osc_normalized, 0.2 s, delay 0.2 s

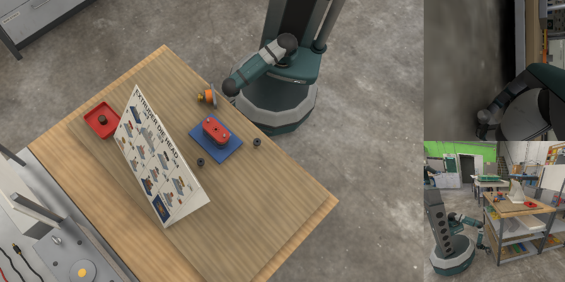R 383 -315 14, -3 -61 -79, 100 -6 0, 9, tips 15 31 125, 16 65 126, 6 44 74. Base. Camera 1273 -66 2137, -38 -9 -92, -27 96 1

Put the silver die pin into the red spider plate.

[0.000, 0.000, 0.000, 0.000, 0.000, 0.000, 1.00, 0.006, 0.031, -0.015, 0.003, -0.024, -0.009, 0.000, 0.000, -0.017, 0.000, 0.000, 0.000]
